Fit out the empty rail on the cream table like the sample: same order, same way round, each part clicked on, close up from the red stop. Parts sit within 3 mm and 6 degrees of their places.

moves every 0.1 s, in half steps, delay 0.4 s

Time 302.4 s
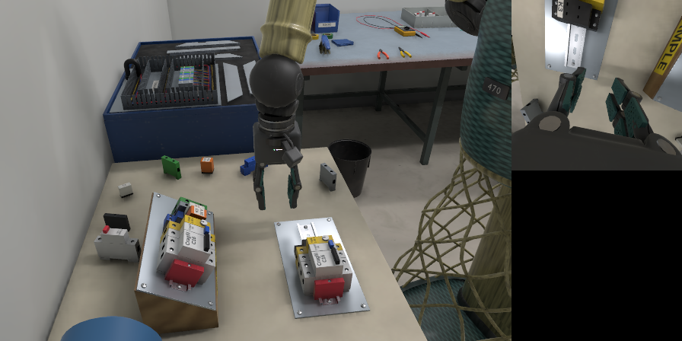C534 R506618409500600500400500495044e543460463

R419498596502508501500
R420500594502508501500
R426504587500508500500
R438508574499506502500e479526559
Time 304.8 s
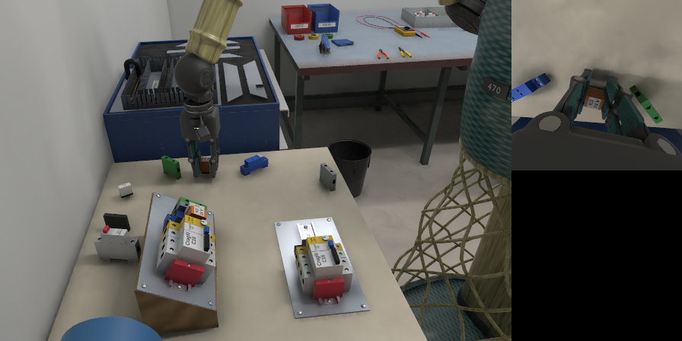C534 R467631454500600500400500508027e523477499

Re498504516
Re494514538
Re490520551
Re490524557
Re490528559
Re489532561
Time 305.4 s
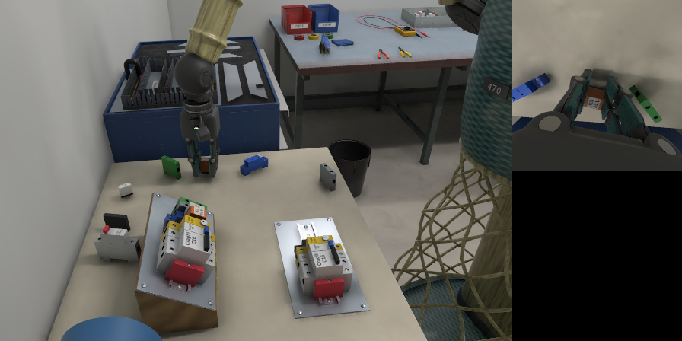C534 R467631454500600500400500508026e523477500

Re489536561
Re491538560
Re491542560
Re491544560
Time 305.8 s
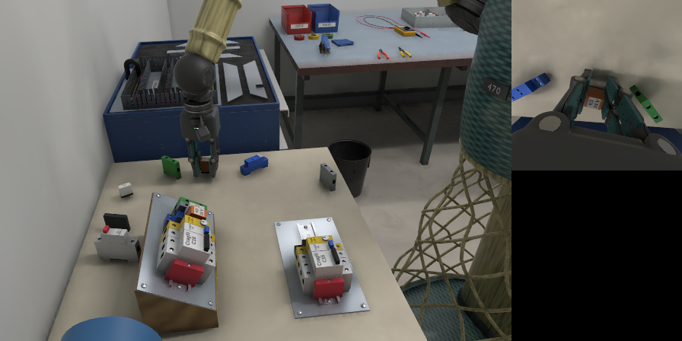C534 R467631454500600501400500508026e520484515

Re492548558
R501494498500502500500e496542551
R505480495500508500500e505512528
R515466483500520500500e510480501
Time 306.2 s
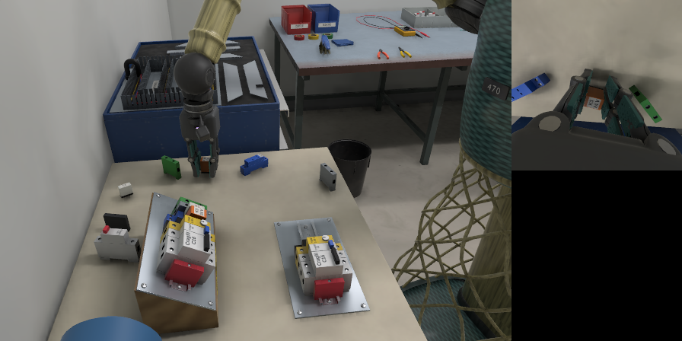C534 R467631454500600501400500508026e519491525

R534466460500546500500e509458467
R550474439500570500500e507446438
R557484431502584501500e508442419
R562488428500590500500e511442408
